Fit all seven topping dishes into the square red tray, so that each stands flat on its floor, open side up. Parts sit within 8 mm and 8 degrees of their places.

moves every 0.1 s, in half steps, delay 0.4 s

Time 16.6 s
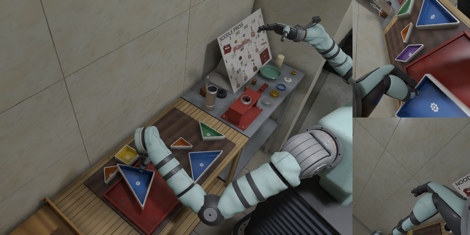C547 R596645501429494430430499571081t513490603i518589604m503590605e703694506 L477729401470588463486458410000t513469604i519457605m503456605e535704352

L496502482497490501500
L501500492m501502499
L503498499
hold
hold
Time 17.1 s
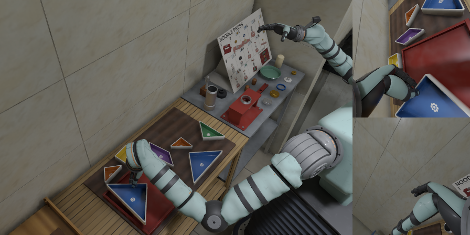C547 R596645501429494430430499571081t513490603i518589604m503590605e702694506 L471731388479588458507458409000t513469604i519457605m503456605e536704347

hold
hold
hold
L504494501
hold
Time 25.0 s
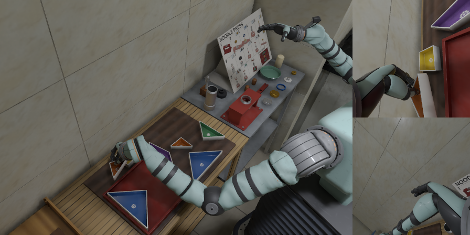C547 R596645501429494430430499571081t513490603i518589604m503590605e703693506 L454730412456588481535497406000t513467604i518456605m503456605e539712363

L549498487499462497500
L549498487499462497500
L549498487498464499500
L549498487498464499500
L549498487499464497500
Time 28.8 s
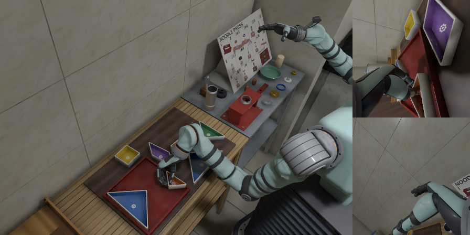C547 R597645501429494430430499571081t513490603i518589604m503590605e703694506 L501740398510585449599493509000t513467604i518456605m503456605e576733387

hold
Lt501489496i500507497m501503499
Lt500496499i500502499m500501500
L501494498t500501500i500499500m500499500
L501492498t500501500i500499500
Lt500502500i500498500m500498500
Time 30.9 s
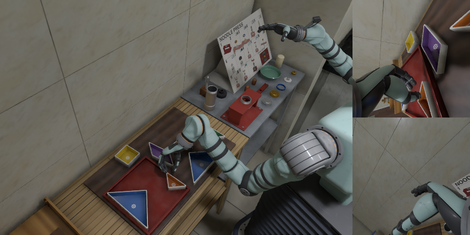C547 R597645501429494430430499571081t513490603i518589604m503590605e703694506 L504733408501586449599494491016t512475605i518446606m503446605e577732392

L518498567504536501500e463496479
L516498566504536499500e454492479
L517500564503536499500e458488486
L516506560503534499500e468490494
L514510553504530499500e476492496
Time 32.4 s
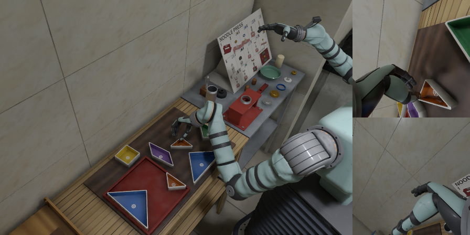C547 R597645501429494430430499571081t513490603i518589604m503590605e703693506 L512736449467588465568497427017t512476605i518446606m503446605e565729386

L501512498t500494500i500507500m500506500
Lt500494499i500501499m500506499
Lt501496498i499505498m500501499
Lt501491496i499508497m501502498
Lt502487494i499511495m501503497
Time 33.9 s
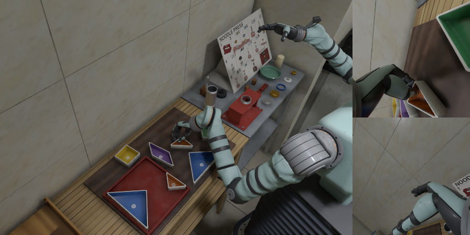C547 R597645501429494430430499571081t513490603i518589604m503590605e703693506 L512742449467588465568497427000t513466604i517455606m503455605e565730383

L483488467500534500500
L484494465500536500500
L484496465500536500500
L483496467500536500500
L482498467500538500500
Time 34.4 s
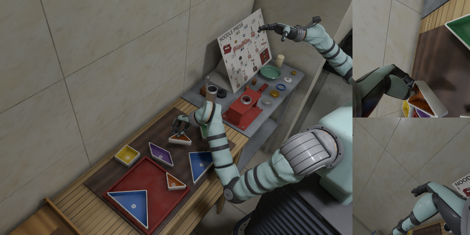C547 R597645502429493430430499571081t513490603i518589604m503590605e703693506 L510730446462588471556497417000t513466604i517455606m503455605e561729380

L482498465500538500500
L482496465500536500500
L482496465500536500500
L484496465500538500500t501487495
L483496467500538500500
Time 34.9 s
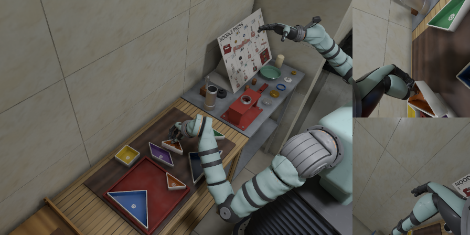C547 R597645501429494430430499571081t513490603i518589604m503590605e703693506 L505730437454588486523497403000t513466604i517455606m503455605e554724361

L482498467500536500500e489478469
L482498467500536500500e491480476
L484498465498538499500e486478479
L483496467498538499500
L482496467500536500500
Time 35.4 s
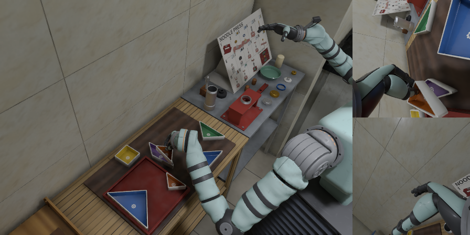C547 R597645501429494430430499571081t513490603i518589604m503590605e703693506 L500730428452588503487497401000t512466604i517455606m503455605e549716345

L482496467499536502500
L483496467499538502500
L483496467500538500500
L483496467498536499500
L483498467497536501500
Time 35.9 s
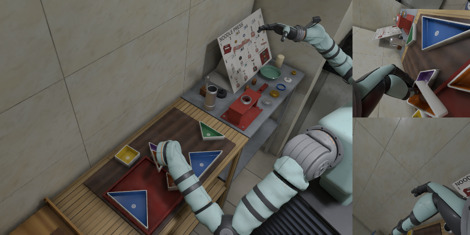C547 R596645501429494430430499571081t513490603i518589604m503590605e702694506 L495730419456588520453497412000t512466604i517455606m503455605e546710339

L483498467499538502500
L481496468500538500500
L481494468498536499500
L483496467497536501500
L483496469499536502500
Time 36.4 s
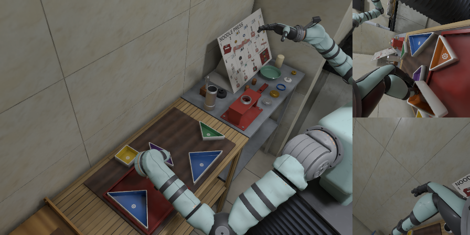C547 R596645501429494430430499571081t513490603i518589604m503590605e702694506 L490730411466588534424496435000t512466604i517455606m503455605e541703338

L483496469499536502500
L483498469497536501500
L485500474497532501500
L490502480497524501500
L494504485499516502500
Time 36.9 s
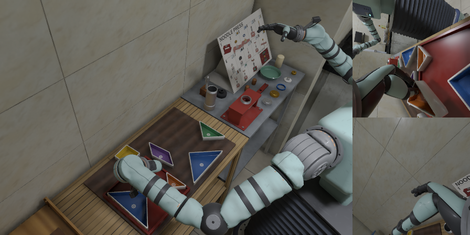C547 R596645501429494430430499571081t513490603i518589604m503590605e702694506 L485730402480587545406496466000t512466604i517455606m503455605e533695342

L497506491500510500500
hold
hold
L504496499499500502500
hold
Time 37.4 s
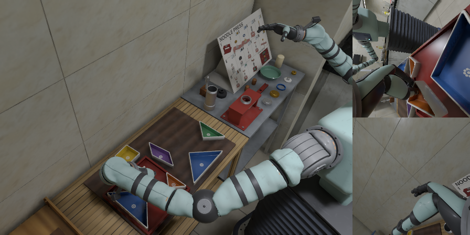C547 R596645501429494430430499571081t513490603i518589604m503590605e702694506 L481731396492587548400495492000t512466604i517455606m503455605e528689348

hold
hold
hold
hold
L504494499
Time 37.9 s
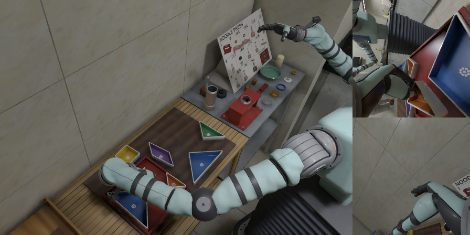C547 R596645501429494430430499571081t513490603i518589604m503590605e703694506 L481732395493587548400495494000t512466604i517455606m503455605e527689349

Lt500487495m500503499
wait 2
L503502503496498499500
L504508506495498496500
L505512504
L504514501
L503518499
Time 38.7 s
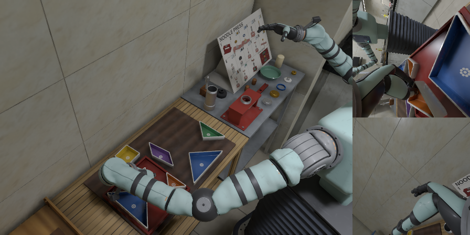C547 R596645501429494430430499571081t513490603i518589604m503590605e702694506 L481732395493588548400495494000t512466604i517455606m503454605e527689349

L503522497
L503520497
L503516497
L505510497
L503504497
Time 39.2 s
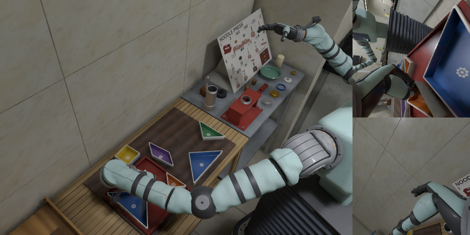C547 R596645501429494430430499571081t513490603i518589604m503590605e702694506 L481738396494589546400497493000t512466604i517455606m503454605e527691351

hold
L503496499
hold
hold
Lt501493498i500505498m500502499
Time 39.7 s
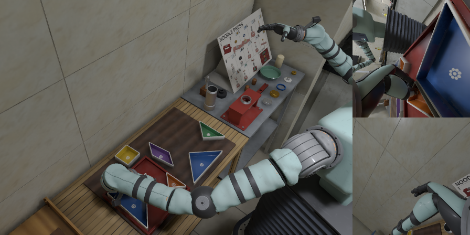C547 R596645501429494430430499571081t513490603i518589604m503590605e703694506 L482742395494589546400497493000t512466604i517455606m503454605e528693353

L503494499t501500500i500501500m500501500
L503492499t500501500i500499500m500499500
L503492499t500501500i500498500m500498500
Lt500501500i500498500m500497500
Lt500502500i500497500m500497500
Lt500505500i500494500m500494500
Lm500496500
Lt501504500
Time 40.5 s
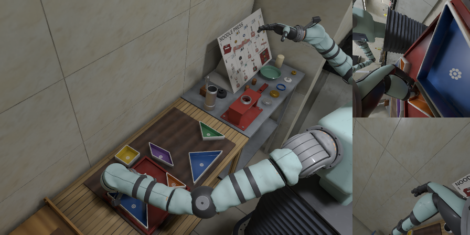C547 R596645501429494430430499571081t513490603i518589604m503590605e702694506 L481741395494589546400497493003t512468605i518453606m503453605e528693353

hold
L504490501t501503500i500499500m500498500
L504478499t500502500
L508466507499498502500
L520460523501494504500e508504482
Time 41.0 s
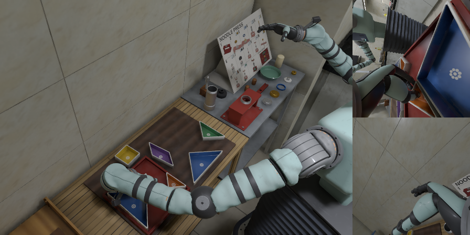C547 R596645501429494430430499571081t513490603i518589604m503590605e702694506 L481741395494589546400497493013t512473605i518447606m503448605e528693353

L534464543504490506500
L550476565508486509500
L560488581506484513500
L562496586506484513500
L561500583506484513500
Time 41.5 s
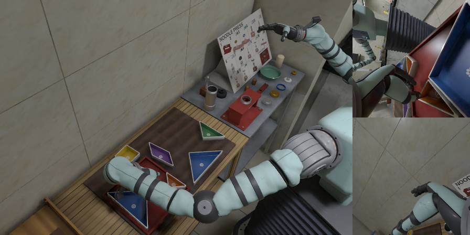C547 R596645501429494430430499571081t513490603i518589604m503590605e703694506 L484735399490588546401494490016t513475605i518446606m503446605e529692349

L557506576507484511500e530554523
L547510562506488508500e529548526
L530512537504492506500
L515510518
L506504506
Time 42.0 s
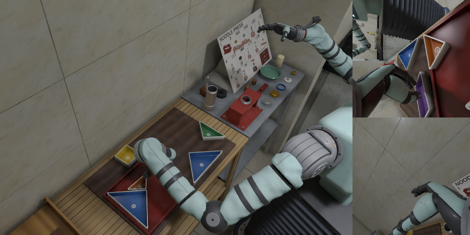C547 R596645501429494430430499571081t513490603i518589604m503590605e702694506 L499733421473584547405483475017t513475605i518446606m503446605e537704347

hold
L503498499499500502500
hold
hold
L503508499
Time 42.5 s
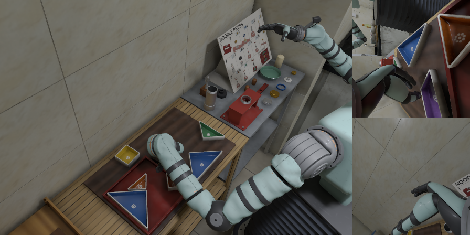C547 R597645501429494430430499571081t513490603i518589604m503590605e702693506 L504736429468582547407481469017t513475605i518446606m503446605e541711351

L501520498t500496500i500505500m500503500
L501528498t500494500i500507500m500505500
L503530499t500494500i500507500m500506500
L503522499t500494500i500508499m500506500
L503510499500500500500t500495500i500502499m500506500
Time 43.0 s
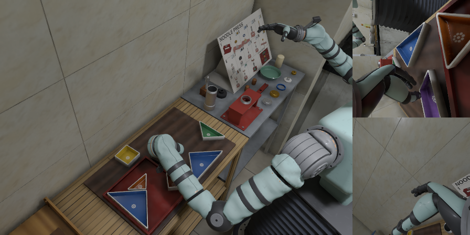C547 R597645501429494430430499571081t513490603i518589604m503590605e703693506 L504737429467582547407480470017t513475605i518446606m503446605e542712351

L503502499t500495500m500506500
L501500498t500497499i500504499m500501499
Lt501492497i499508498m501501498
Lt502487494i499511496m501503497
Lt502486494i499511496
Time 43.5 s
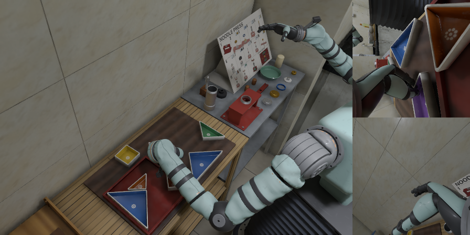C547 R597645501429494430430499571081t513490603i518589604m503590605e703693506 L504744429467582547407480469002t513468605i518454606m503453606e545715352

hold
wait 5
L501486498
L501474498
L501454498500498500500
L499438497500496500500e481478494
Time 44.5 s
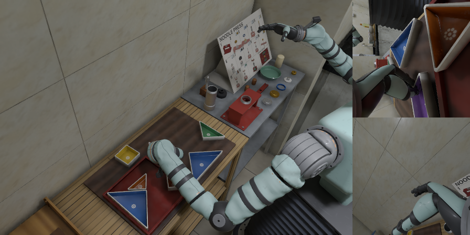C547 R597645501429494430430499571081t513490603i518589604m503590605e703693506 L504745429467582547407481469000t513467604i518456606m504455604e545715352

L492442493501488503500
L483456488501480503500
L476474484501472503500
L472486482501466503500
L470494482501464504500t502486495m500502500
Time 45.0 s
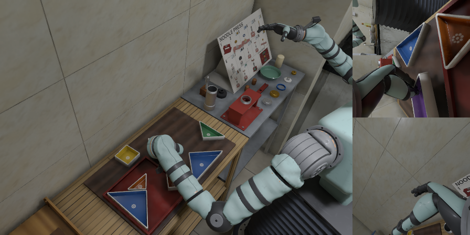C547 R596645501429494430430499571081t513490603i518589604m503590605e702693506 L503738429467582547407481468000t513467604i518456606m504455604e541711350

L471496480501462504500
L471496480501462504500e515516499
L470496482501464504500
L470496482501462504500
L470496482500462506500
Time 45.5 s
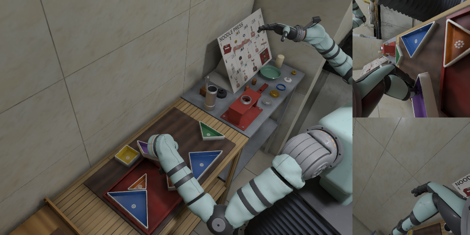C547 R596645501429494430430499571081t513490603i518589604m503590605e703693506 L496730424453581536420478444000t513467604i518456606m504455605e542710346

L470496482498464506500
L470496482499464504500
L470494482499462504500e504510512
L470494482499462504500
L470496484498464506500
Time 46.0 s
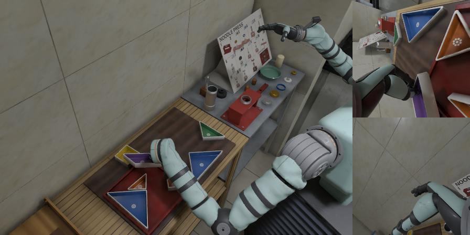C547 R596645501429494430430499571081t513490603i518589604m503590605e702693506 L486730418441579516446476419000t513467604i518456606m504455605e546713346

L468496483496464505500
L468496481497462503500
L470498482499464504500
L473500485499468504500
L478502489497474503500
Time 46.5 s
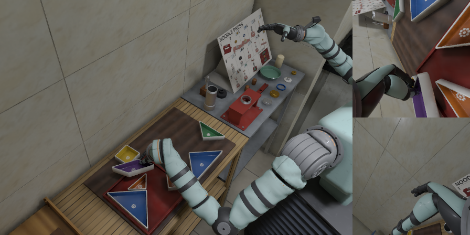C547 R596645501429494430430499571081t513490603i518589604m503590605e702694506 L477730412437577493479474406000t513467604i518456606m504455605e546715348

L487504494497482503500e499506521
L494506494497490501500e503506516
hold
hold
hold
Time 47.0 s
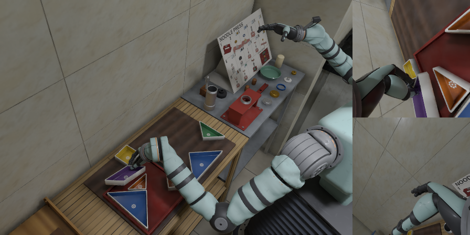C547 R596645501429494430430499571081t513490603i518589604m503590605e702694506 L468731407441575472510472404000t513467604i518456606m504455605e545715352

L502496501t503486495
L502496501502498501500
L502500501514494502500
L502506501524490504500
L501510498518492502500
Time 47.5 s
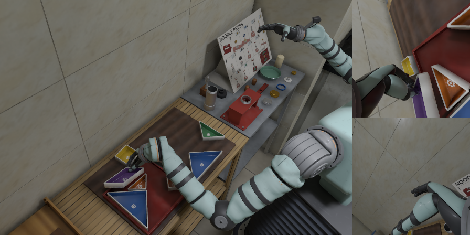C547 R597645501429494430430499571081t513490603i518589604m503590605e703693506 L467732406442575469514471405000t513467604i518456606m504455605e545716353

L501514498508496501500
L502520501
L502522501
L503520499
L503516499
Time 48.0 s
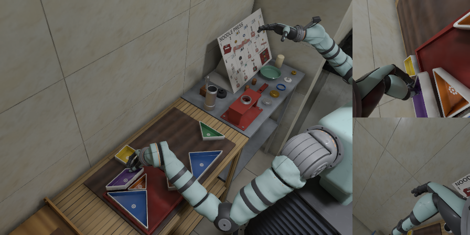C547 R597645501429494430430499571081t513490603i518589604m503590605e703693506 L467734407442578475520483403000t513467605i518456606m504455605e549718353

L504510499
L504506499
L503500499
hold
hold
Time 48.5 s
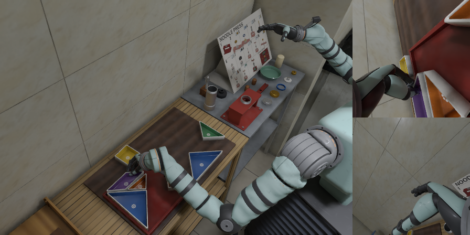C547 R596645501429494430430499571081t513490603i518589604m503590605e703693506 L467741407442578475520485403000t513467605i518456606m504455605e551720353

Lt501493498i499505498m500501500
Lt500501500i500501500m500501500
L501494498i500499500m500499500
L501492498t500501500i500498500m500498500
Lt500501500i500498500m500497500
Lt500502500i500497500m500496500
Lt500506500i500493500m500494500
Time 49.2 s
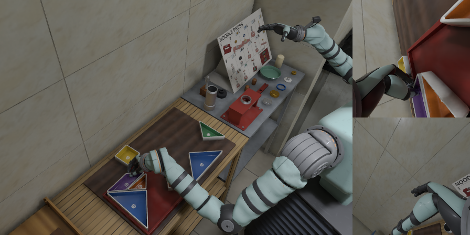C547 R597645501429494430430499571081t513490603i518589604m503590605e703693506 L467742407442578475520484403000t513468605i518455606m504455605e551720353

Lt500504500
hold
Lt500499500i500500499m500501500
L503488499t500502500i500498500m500498500
L504474499i500498500
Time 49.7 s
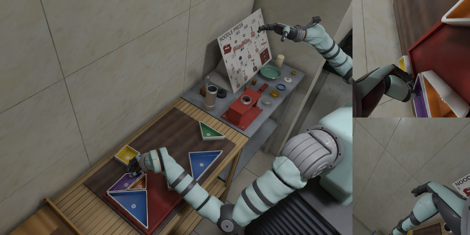C547 R597645501429494430430499571081t513490603i518589604m503590605e703693506 L467741407442578475520484403008t513472605i518451606m504450605e551720353

L515464505501500498500i500498500
L534458513499500496500e497502509
L558466521497500491500e504508514
L580478531497500484500e510512516
L593488537497500482500e513514519
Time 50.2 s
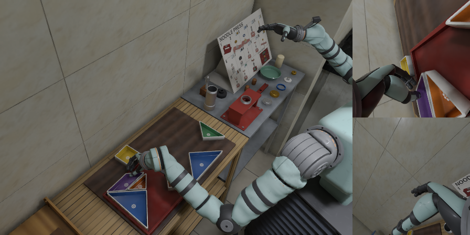C547 R596645501429494430430499571081t513490603i518589604m503590605e703693506 L467738407442578475520485403016t513475605i518446606m504446605e550720352

L595494538496500482500e515516524
L596496536494500481500e515516530
L595496538496500482500
L595496538496500482500
L595498538494498479500
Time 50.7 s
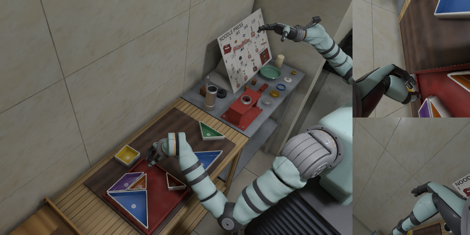C547 R597645501429494430430499571081t513490603i518589604m503590605e702694506 L487733415452583473518480404017t513476605i518446606m504446605e552722355

L595498538494498479500
L596500536494500481500e522516547
L592504535495500484500e527516545
L584508534497500484500e517510531
L561512525496500486500e502502513
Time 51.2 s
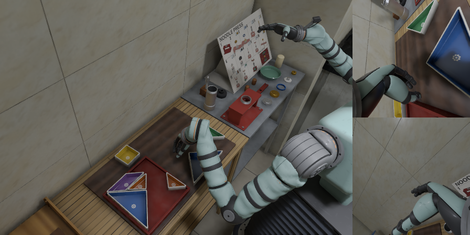C547 R597645501429494430430499571081t513490603i518589604m503590605e702693506 L513733426467589469515472405017t513476605i518446606m504446605e557726363

L534516511e496498499
L516512503499500496500e497498495
hold
hold
L500508500
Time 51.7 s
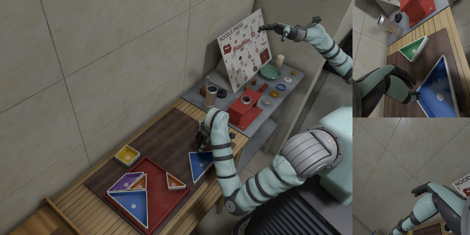C547 R597645502429493430430499571081t513490603i518589604m503590605e702694506 L534735434478591465511467406017t513476605i518446606m504446605e561729371

L500522500t500495500i500504500m500503500
L501528498t500493500i500506500m500505500
L501530496t500493500i500506500m500505500
L501522498t500493500i500506500m500506500
L501510498t500493500i500502500m500506500
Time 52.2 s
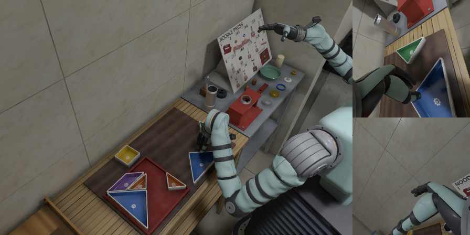C547 R597645501429494430430499571081t513490603i518589604m503590605e703693506 L535739435479591465511467406017t513476605i518446606m504446605e562729370

L501504498m500506499
Lt500496498i500505498m500501499
Lt501490495i499508497m500501498
Lt502485493i499510496m500503498
hold
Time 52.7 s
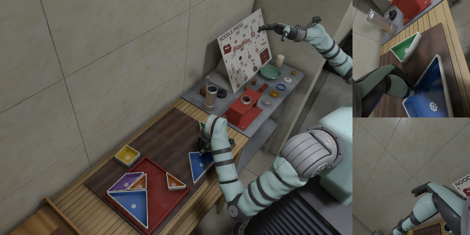C547 R597645501429494430430499571081t513490603i518589604m503590605e703693506 L535745435479591465511467406002t513467605i518452606m504453606e564730367

hold
L503488499498502499500
L503478499494502500500
L502462501488502498500t501486495e469486530
L500448500484504497500e439470526
L487440487e415450497
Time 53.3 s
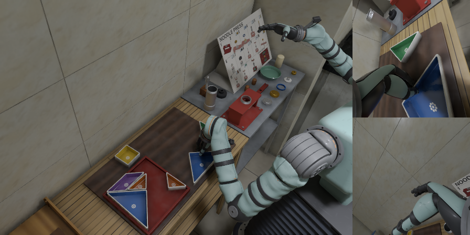C547 R597645501429494430430499571081t513490603i518589604m503590605e702693506 L535745435479592465511467406000t513466604i518454605m503454605e564730367

L472442470496502501500e407434463
L452458446e425434435
L439474429e460452424
L435486424
L432494425
